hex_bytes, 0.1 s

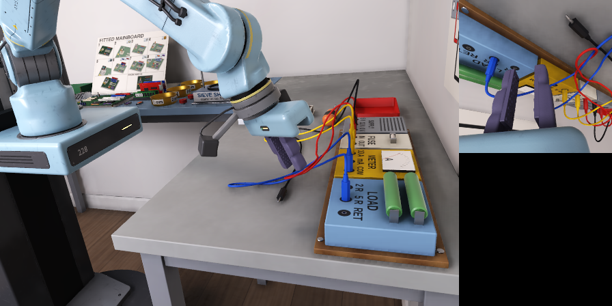R 62 209 500, 38 93 0, -49 20 85, 19. Base. Camera 296, -4 35 93, 99 12 0

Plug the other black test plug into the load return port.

7EF8517F87FB8B4761BB5800800800
